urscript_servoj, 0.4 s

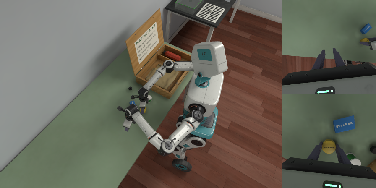R joints 85 -10 -103 60 -88 77 54, 467 103 20, 0 0 -100, 28 -96 0, 56. L joints 113 70 -97 98 -84 97 28, 466 406 242, 15 1 -99, 1 -100 -1, 34. Torso joints 349. Base. Camera 132 1017 1621, 21 -54 -81, -93 -36 0
servoj([1.4876, -0.1797, -1.7974, 1.0438, -1.5348, 1.3465, 0.9406]) # right
rq_move(143) # right
servoj([1.9787, 1.2264, -1.6853, 1.7132, -1.4723, 1.6902, 0.4964]) # left
rq_move(187) # left
set_torso([0.349])
set_base([0.000, 0.000, 0.0000])

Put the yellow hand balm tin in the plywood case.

servoj([1.5400, -0.1603, -1.7647, 1.0852, -1.5088, 1.3883, 0.9550]) # right
rq_move(155) # right
set_base([0.000, 0.000, -0.0002])
